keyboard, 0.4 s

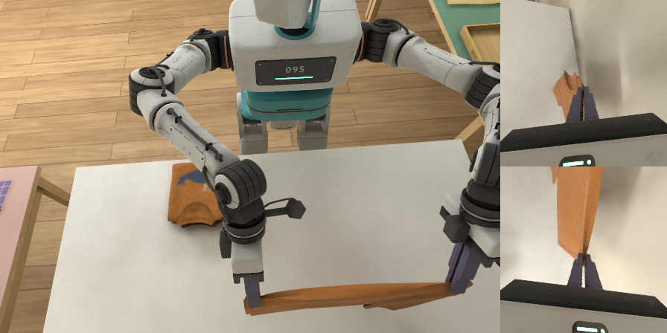R -28 642 26, 4 82 -57, 5 -57 -82, 6. L 352 643 47, 4 82 -57, 5 -57 -82, 4. Base. Camera 1006, -5 90 42, 100 5 0

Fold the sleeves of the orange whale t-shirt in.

R> x6 L> x3
